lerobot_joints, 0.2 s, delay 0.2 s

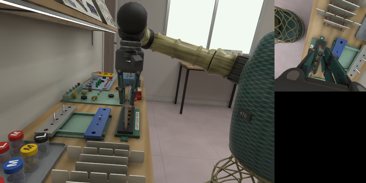R joints 104 33 93 116 -75 -95 -3, 604 -8 137, 0 0 -100, 100 -7 0, 19. Torso joints 445. Base. Camera 616 493 315, -8 -95 -30, -100 6 7
{"j1.pos": 103.8, "j2.pos": 33.3, "j3.pos": 92.9, "j4.pos": 115.6, "j5.pos": -75.3, "j6.pos": -94.5, "j7.pos": -3.0, "grip.pos": 17, "t1.pos": 445.3, "forward.pos": 0.0, "left.pos": 0.0, "turn_left.pos": 0.0}

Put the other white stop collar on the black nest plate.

{"j1.pos": 100.3, "j2.pos": 33.7, "j3.pos": 90.3, "j4.pos": 117.3, "j5.pos": -79.8, "j6.pos": -91.6, "j7.pos": -2.4, "grip.pos": 12, "t1.pos": 445.5, "forward.pos": 0.0, "left.pos": 0.0, "turn_left.pos": 0.0}
